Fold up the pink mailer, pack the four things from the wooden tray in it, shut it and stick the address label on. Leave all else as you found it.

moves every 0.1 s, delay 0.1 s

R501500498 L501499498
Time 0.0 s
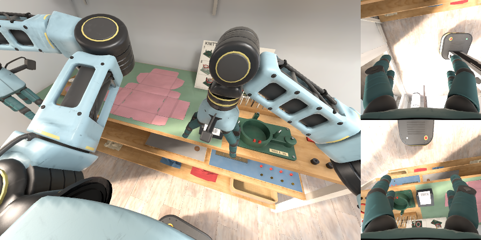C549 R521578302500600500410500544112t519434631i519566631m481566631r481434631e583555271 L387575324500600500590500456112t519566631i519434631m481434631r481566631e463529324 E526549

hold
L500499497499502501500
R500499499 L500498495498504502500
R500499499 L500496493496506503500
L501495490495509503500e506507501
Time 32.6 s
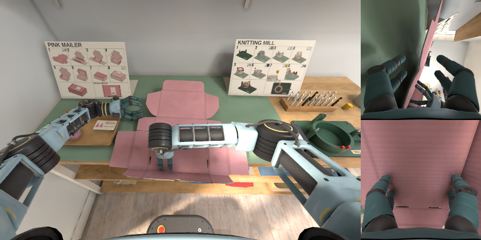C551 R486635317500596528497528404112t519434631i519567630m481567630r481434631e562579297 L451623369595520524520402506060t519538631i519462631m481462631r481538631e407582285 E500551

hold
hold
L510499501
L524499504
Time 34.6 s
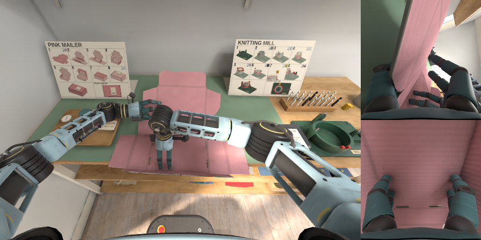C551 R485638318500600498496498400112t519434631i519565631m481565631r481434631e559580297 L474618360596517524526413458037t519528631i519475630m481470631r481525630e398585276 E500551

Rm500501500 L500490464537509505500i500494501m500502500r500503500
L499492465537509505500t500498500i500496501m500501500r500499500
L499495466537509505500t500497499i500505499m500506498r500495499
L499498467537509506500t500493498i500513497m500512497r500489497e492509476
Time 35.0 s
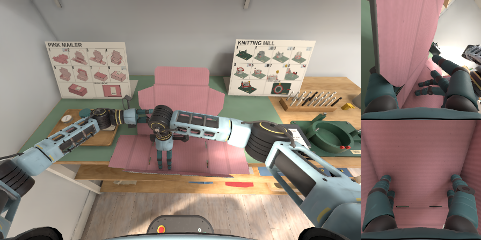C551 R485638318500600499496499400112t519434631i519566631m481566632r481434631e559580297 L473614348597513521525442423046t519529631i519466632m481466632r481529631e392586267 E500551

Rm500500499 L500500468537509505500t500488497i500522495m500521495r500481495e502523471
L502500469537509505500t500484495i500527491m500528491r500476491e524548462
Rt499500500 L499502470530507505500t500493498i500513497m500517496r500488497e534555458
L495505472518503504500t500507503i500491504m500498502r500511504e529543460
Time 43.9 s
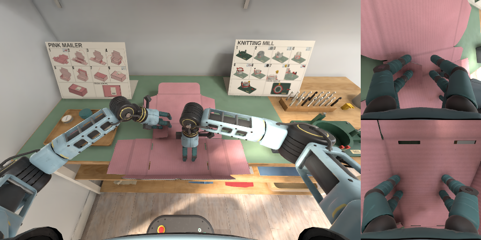C551 R509638322500600500501500400080t519452631i519548631m481548631r481452631e580579295 L480621346553578534585451480032t519524631i519476631m481477631r481524631e396587272 E500551

L459475455488504490500t500495500i500506500m500504500r500495500
L456487452485504488500t500495500i500506500m500504500r500495500
L454500452485504488500t500495500i500506500m500504500r500495500
Rt500501500 L452511454485503489500t500495500i500506500m500504500r500495500
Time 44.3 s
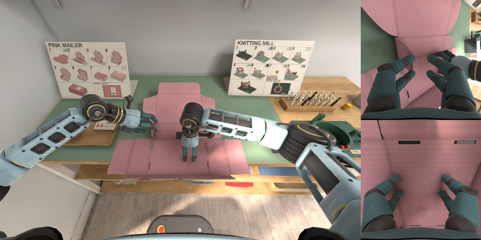C550 R509638322500600500501500400081t519451631i519548631m481548631r481452632e581579295 L466613331563575522578439484020t519519631i519482631m481481631r481519631e382577257 E500551

L451519455485503489500t500495500i500506500m500504500r500495500
Rr500496500 L450524456485502490500t500495500i500505500m500504500r500495500
L453524454486502491500t500495500m500504500r500495500
L459523451488502492500m500504500r500496500
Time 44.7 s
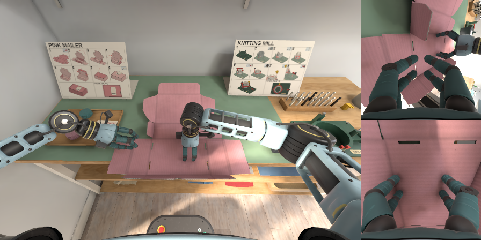C550 R509638322500600500501500400081t519451631i519548631m481548631r481452632e581579295 L450620315572569508569428494008t519513631i519488631m481486631r481513631e374561244 E500551

L468521445491502494500t500499500i500503499m500502500
Rr500496499 L478520439t500495498i500509496m500508497r500492497
L488518438497500499500t500499500i500500499m500502500r500499500
L497517441t500500501i500498500
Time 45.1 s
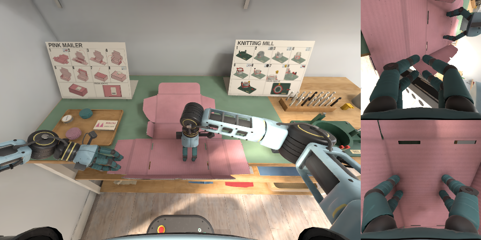C550 R509638322500600500501500400081t519451631i519548631m481548631r481452631e581579295 L440627295577564501564423499000t519509630i519493630m481491630r481508630e374541241 E500551

Rm500503500 L509516452t500502501
L523517468i500498501m500499501
Rr500499500 L536518483
Rr500502500 L544518494
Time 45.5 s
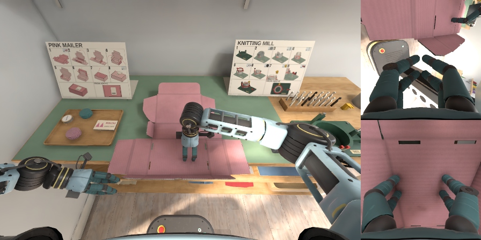C550 R509638322500600500501500400081t519452631i519548631m481548631r481449631e581579295 L443633280577564501564423500004t519510631i519490631m481490631r481509631e374540240 E500551

Rt500501501m500503500 L539514500
L525507502
Rr500502501
hold
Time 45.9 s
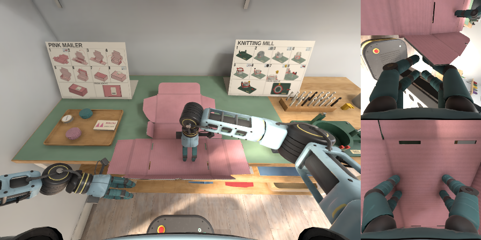C550 R509638322500600500501500400081t519452631i519549631m481548631r481451631e581579295 L455637280577564500564423500004t519510631i519490631m481490631r481509631e373550241 E500551

Ri500499500r500501500 L501500500
Rr500501500
L500500501
L496498504
L492495508
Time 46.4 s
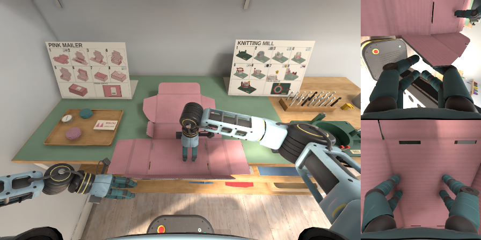C550 R509638322500600500501500400081t519452631i519549631m481548631r481451631e581579295 L455637280577564500564423500004t519510631i519490631m481490631r481509631e373550241 E500551

L490493511
Ri500499501 L490491514
L491489521
Rt500501500 L494486528
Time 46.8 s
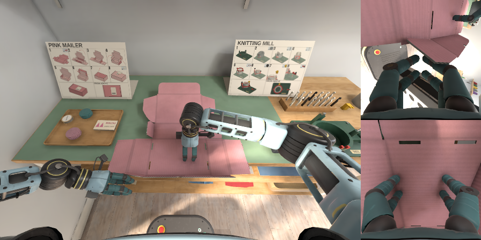C550 R509638322500600500501500400081t519452631i519549631m481548631r481452631e581579295 L452635284577564500564423500004t519510631i519490631m481490631r481509631e373548241 E500551

L501483532
Ri500498501 L509482534
Rm500502500 L520483532
L528485528
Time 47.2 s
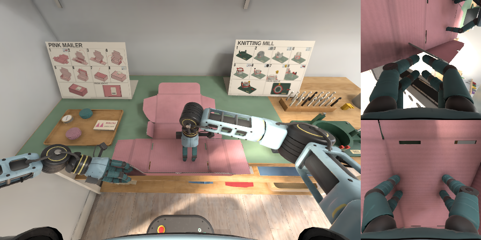C550 R509638322500600500501500400081t519452631i519549631m481549631r481452631e581579295 L452629294577564500564423500004t519510631i519490631m481490631r481509631e373555242 E500551

L533488521
L535491515
L534495508
L532498503
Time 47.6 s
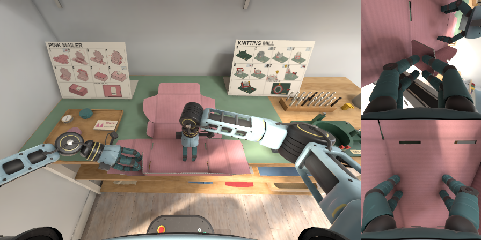C550 R509638322500600500501500400081t519452631i519549631m481549631r481452631e581579295 L463626302577564500564423501003t518509631i519490631m481490631r481509631e376571244 E500551

L531501497
Ri500497500m500501500 L529503493r500504502
Rm500501501r500501501 L525504490r500505502
L520504490
